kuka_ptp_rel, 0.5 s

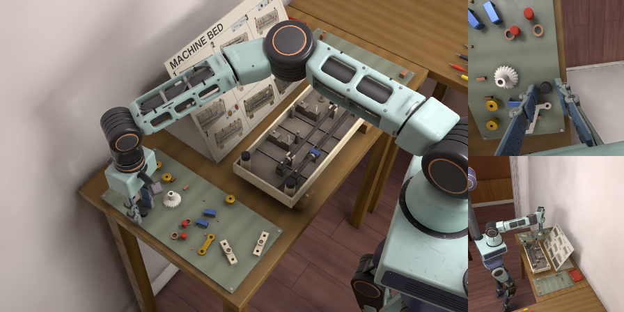R joints 20 82 70 72 -76 74 56, 627 137 23, 1 0 -100, 12 99 0, 35. Torso joints 441. Base. Camera 160 663 1093, 25 -56 -79, -92 -40 -1

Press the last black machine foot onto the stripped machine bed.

GRIP(0.3)
